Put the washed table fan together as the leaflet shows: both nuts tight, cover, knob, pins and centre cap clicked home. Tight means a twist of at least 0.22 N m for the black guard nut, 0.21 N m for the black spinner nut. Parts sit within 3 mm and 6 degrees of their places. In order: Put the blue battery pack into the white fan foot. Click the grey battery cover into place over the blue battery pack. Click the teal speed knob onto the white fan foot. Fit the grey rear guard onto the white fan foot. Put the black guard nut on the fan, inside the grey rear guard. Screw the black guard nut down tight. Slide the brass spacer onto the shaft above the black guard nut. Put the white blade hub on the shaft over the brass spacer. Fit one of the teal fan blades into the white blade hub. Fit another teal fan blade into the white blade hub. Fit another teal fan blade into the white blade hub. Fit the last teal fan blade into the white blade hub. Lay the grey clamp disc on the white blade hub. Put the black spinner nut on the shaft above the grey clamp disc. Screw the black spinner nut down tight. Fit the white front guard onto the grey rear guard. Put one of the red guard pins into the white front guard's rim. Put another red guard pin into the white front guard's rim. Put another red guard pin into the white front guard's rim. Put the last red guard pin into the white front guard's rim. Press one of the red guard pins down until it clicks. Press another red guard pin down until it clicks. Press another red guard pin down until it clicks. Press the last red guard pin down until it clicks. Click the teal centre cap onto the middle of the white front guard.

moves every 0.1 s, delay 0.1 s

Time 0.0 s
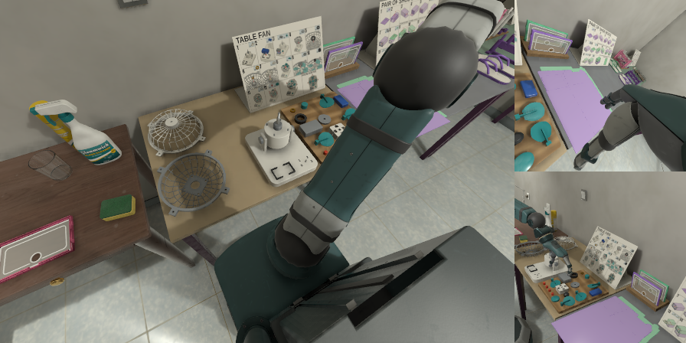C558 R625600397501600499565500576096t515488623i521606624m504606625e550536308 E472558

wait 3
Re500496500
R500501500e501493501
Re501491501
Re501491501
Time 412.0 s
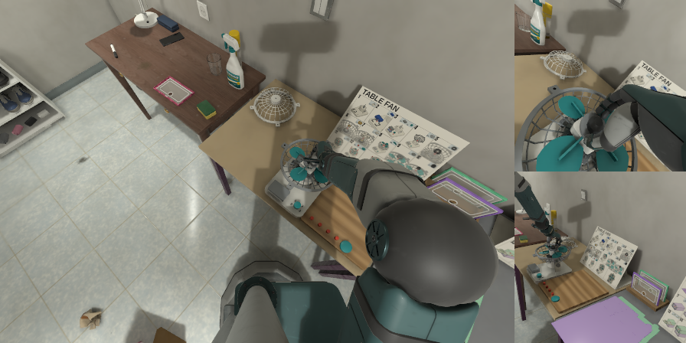C565 R552672342482598509543500590044t515517624i521577625m504576625e542554253 E590565

R497500500497486490500
R498500500497485489500
R498499501497484489500m500501500
R498499501498484489500
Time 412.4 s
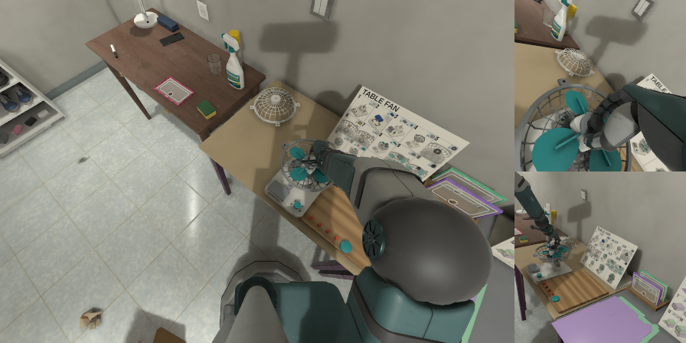C565 R552672342494600503525499597044t515517624i521577625m504576625e541554254 E590565

R497500500498484489500
R497500499498484489500
R498500500499486490500
R498500500500489492500
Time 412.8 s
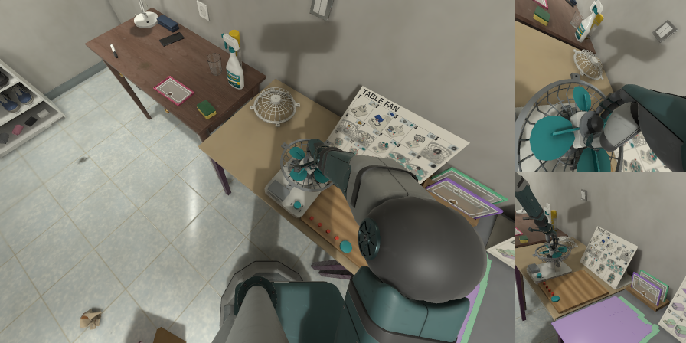C565 R552672342511599500501500600045t515517624i521577625m504577625e540554254 E590565

R499500499500493495500
hold
hold
R500500500
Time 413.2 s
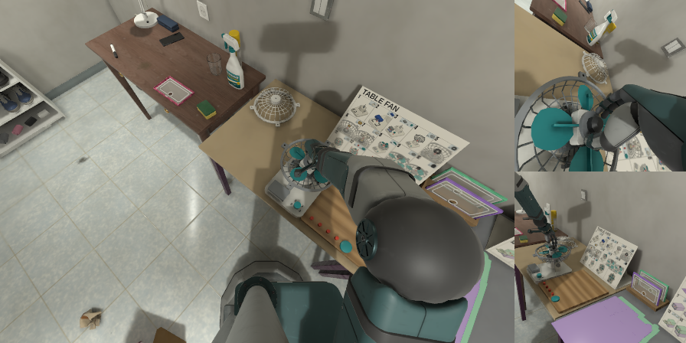C565 R552672342519598502490500599045t515517624i521577625m504577625e540554254 E590565

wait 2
Rt500505500i500496500m500495500
hold
Ri500496500m500495500
Rt500504500i500496500m500495500
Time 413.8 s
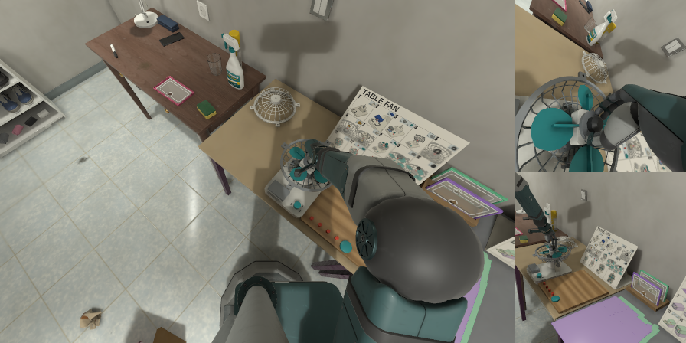C565 R552672342519598502490500599037t515521624i521573625m504572625e540554254 E590565

Rt500504500i500496500m500495500
Rt500504500i500496500m500495500
Rt500504500i500495500m500495500
Rt500504500i500495500m500499500
Rt500499500i500494500
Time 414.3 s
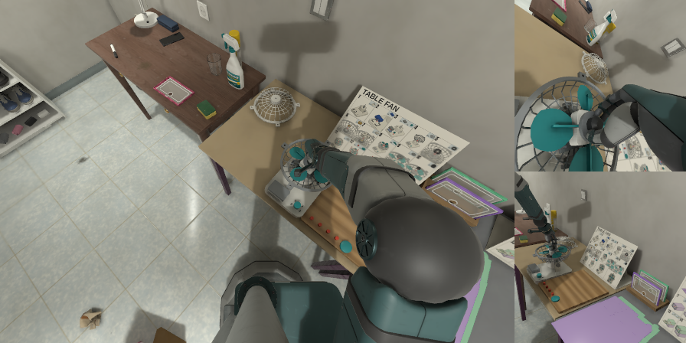C565 R551672342519598502490500599028t515525625i521570626m504567626e540554254 E590565

Ri500493500
Ri500492499
Ri500491499
Ri500490499
Rt500505499i500495498m500498499
Rt501517496i499488496m500494498
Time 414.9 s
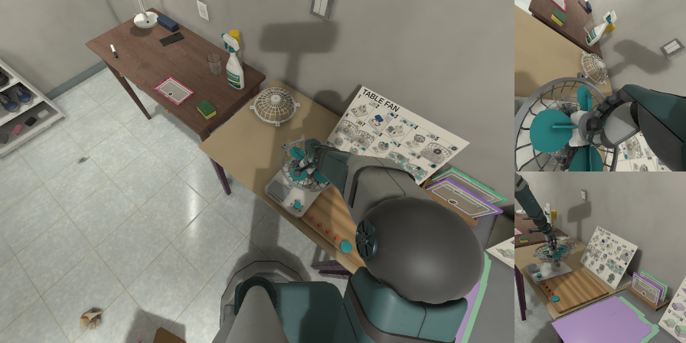C565 R551671342519598502490500599027t515524624i522565626m504567625e540554254 E590565

Rt502528491i499481493m500491497
Rt503531489i499478492m500490496
R501501499500502501500i499478491m500489496
R501501499500503502500
R502500499499505504500i497480492m501489496
R502500499499507505500t503530489
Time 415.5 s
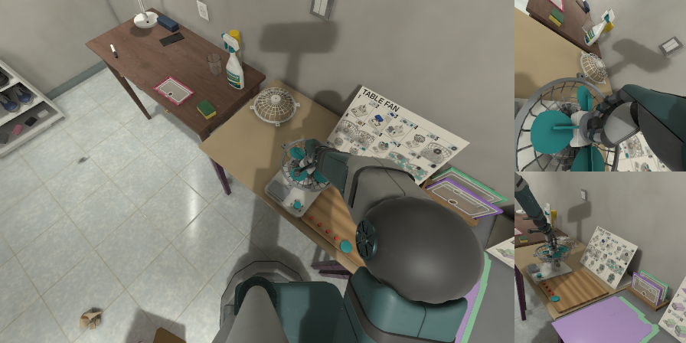C565 R551672342517598502492499600022t515527624i523562625m503565625e540554254 E590565

R503500499499507505500
R503500499500507505500
R504500499500508505500
R504500499500508506500
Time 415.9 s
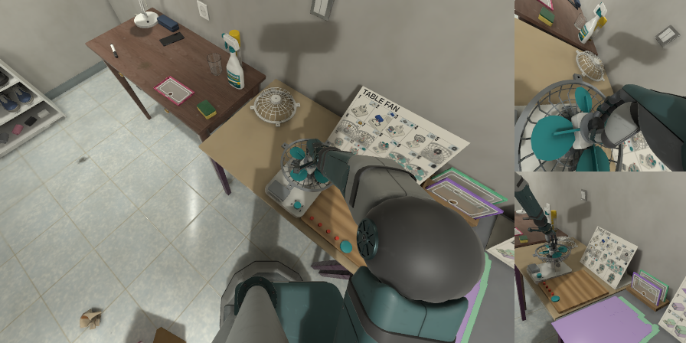C565 R551672342510599501502499600022t512527624i521563625m504566625e540554254 E590565

R504500499500507505500
R504500499500506504500t509530489
hold
hold
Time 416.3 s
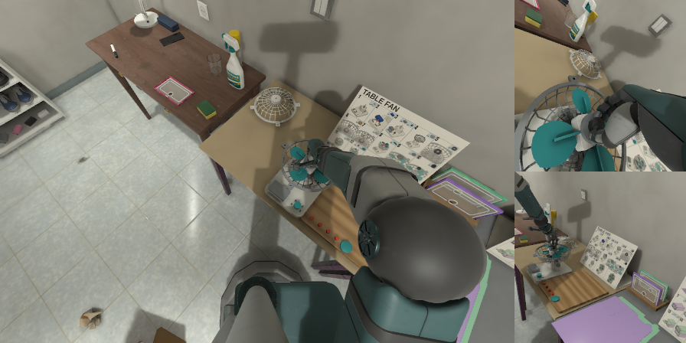C565 R551672342504600501511499599022t511527624i521562625m504567625e541554254 E590565

R504500499500503502500
R504500499500504503500
R504500499500506504500t511530489
R505500499500507504500
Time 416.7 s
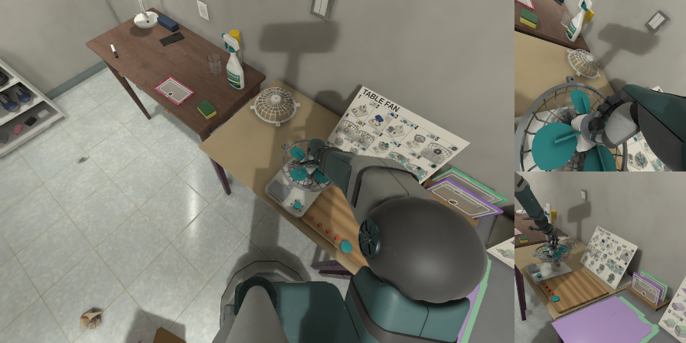C565 R551672342502600501514499599022t510527624i521562625m504567625e541554254 E590565

R505500499500506504500
R505500499500505503500t513530489
R504500498500504502500
hold
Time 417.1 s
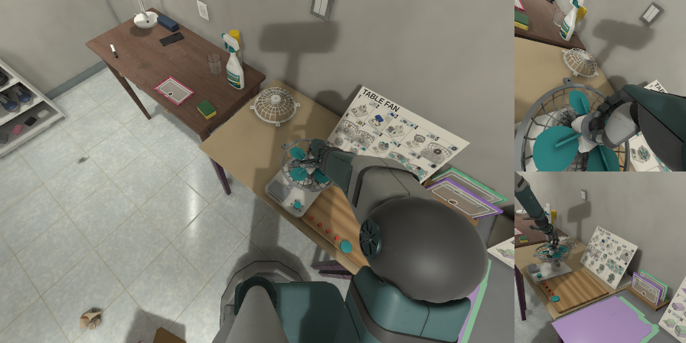C565 R551672342497600501521500598022t510527624i522562625m504567625e541554254 E590565

Rt515530489m501487496
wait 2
R505500499500503502500t516530488
R505500498501505503500
R505500498501506504500
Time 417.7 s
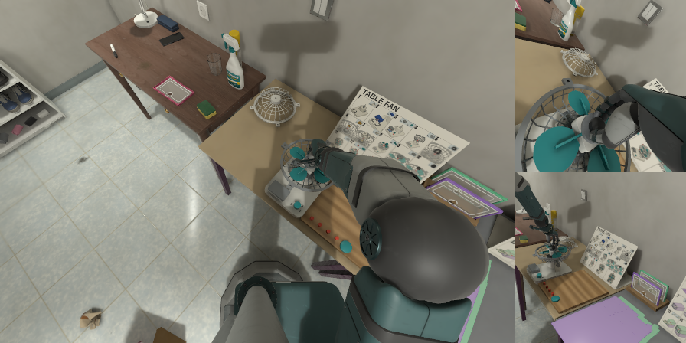C565 R551672342495600501522500597022t510528624i522562625m504567625e541554254 E590565

R505500498501507504500
R505500499501507504500t517530488m500487495
R505500499501506504500
hold
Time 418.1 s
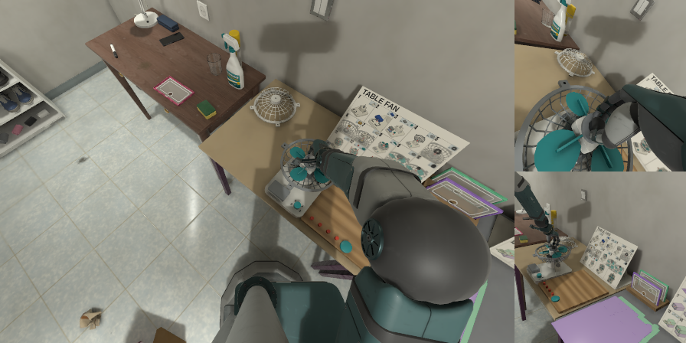C565 R551672342491599504529499596022t510528624i522562625m504567625e541554254 E590565

hold
R505500498500503502500t518530488i498480492
R505500498501505503500
R505500498502507504500
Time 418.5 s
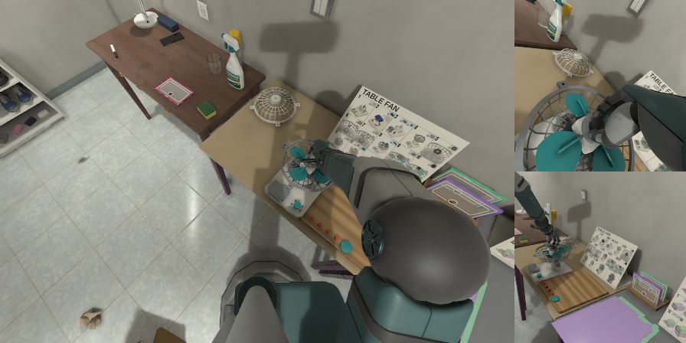C565 R551672342489599504532500595022t511528624i522563625m503567625e542554254 E590565

R505500497502507505500t504523490i498481492m501487495
R504499495501506504500t490509497i499483493m502490498
R502498496501505503500m501492499
R502499496500503502500
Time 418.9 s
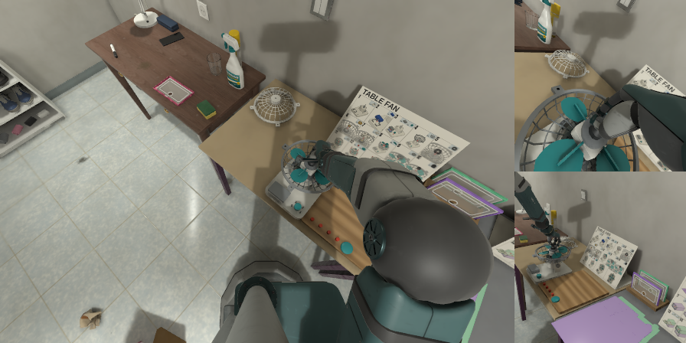C565 R552672342484598508540499592000t528551616i521555623m503561623e542554253 E590565

R501499496t492508497i498483493m501490497
Rt492509497m501490497
Rt492509496i499482492
Rt496507497
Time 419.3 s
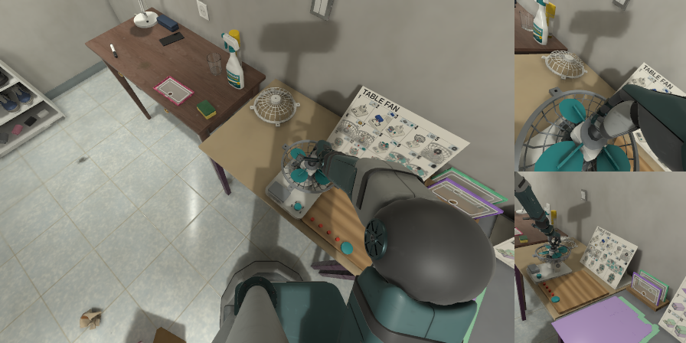C565 R552672342482598509542499591000t526551617i519556624m504559624e542554253 E590565

Rt494498501i500490496m500497498
R499501496t489482505i497505499m500508500
Rt488471506i496514500m500515500
Rt490471507i499518501m500514501
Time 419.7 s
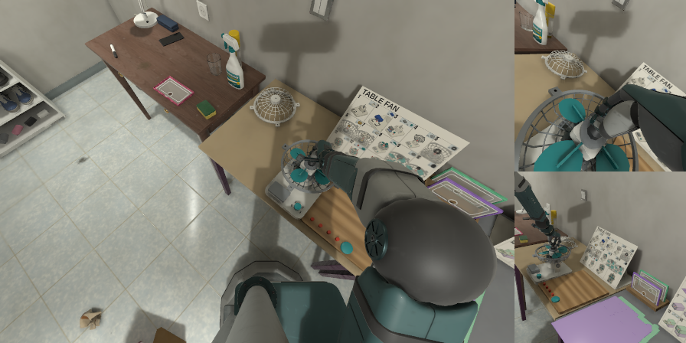C565 R552671342482598509542500591000t528549618i522556625m504561624e542554253 E590565

Rt488469505i499516501m500510500
Rt487476502
Rt492489500i500503500m500501500
Rt499501500
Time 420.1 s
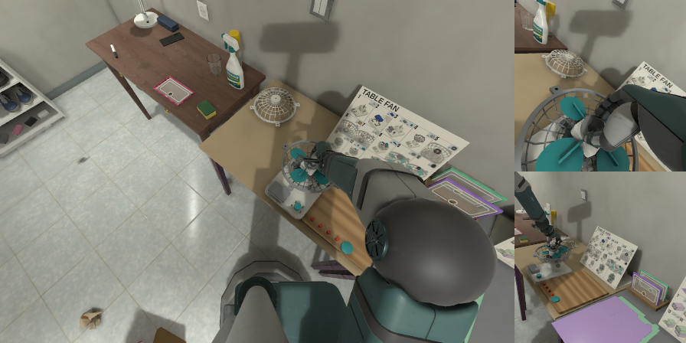C565 R552672342482598508542500591044t516516624i521575625m504576625e542554253 E590565

Rt502506500
Rt502506500
Rt501503500
hold
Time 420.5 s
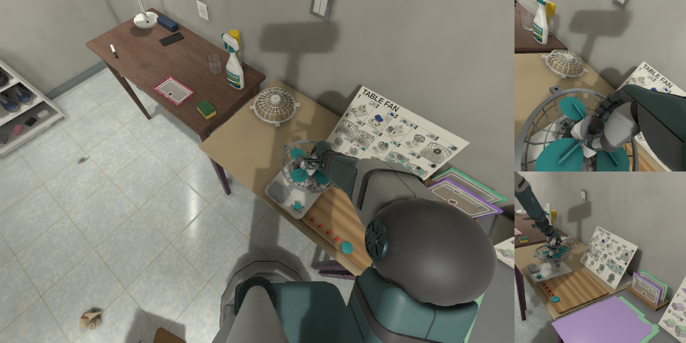C565 R552672342482598508542500591044t514517624i521575625m504575625e542554254 E590565

hold
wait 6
R500500500500498498500
R500500499499495496500
R499500499499492494500
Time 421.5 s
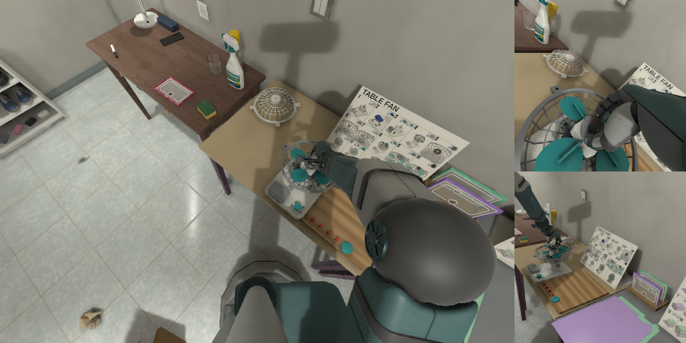C565 R552672342484598508540499592043t515518624i521575625m504575625e542554254 E590565

R499500499498490493500
R499500499498489492500
R499500499498489492500
R499500499498489492500
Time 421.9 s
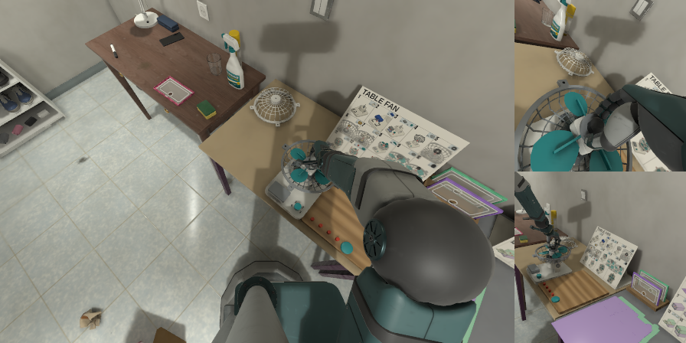C565 R552672341494600503526498597043t515518624i521575625m504575625e542554254 E590565

R498500499498488492500
R498500499498488492500
R499500499499489492500
R499500499499491493500
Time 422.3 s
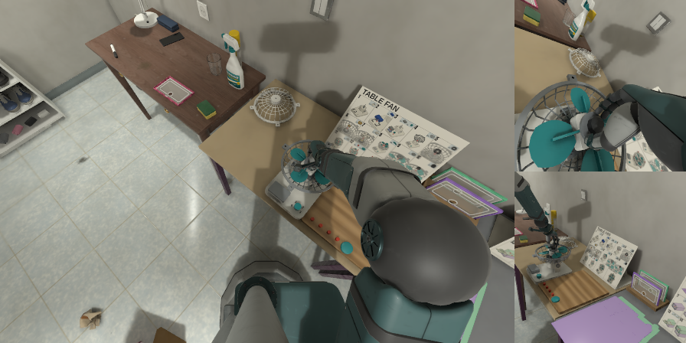C565 R552672341506600500509499600043t515518624i521575625m504575625e541554254 E590565

R499500499499493495500
hold
hold
Rt501505500i500496500m500496500
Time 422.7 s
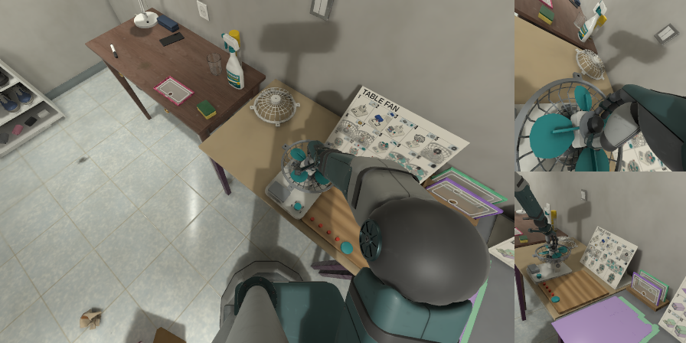C565 R552672341511599500501500600043t515518624i521575625m504575625e541554254 E590565

hold
Ri500496500m500495500
R500500499t500504500i500501500m500496500
Rt500504500i500501500m500496500
Rm500496500
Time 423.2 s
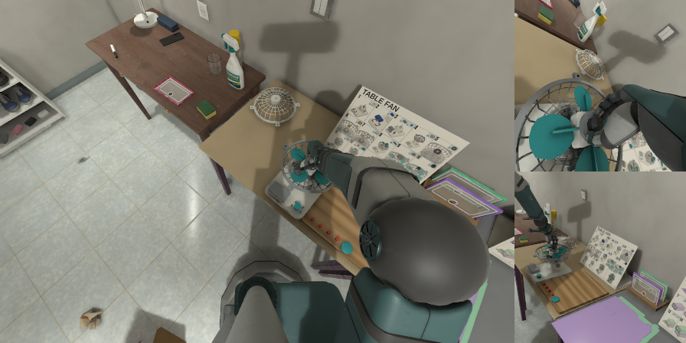C565 R552672341511599500501500600034t515523624i521573625m504570625e541554254 E590565

Rt500504500m500496500
Rt500505500m500501500
Rm500501500
R500500500t500506500
Rt500507500
hold
Rt500509499
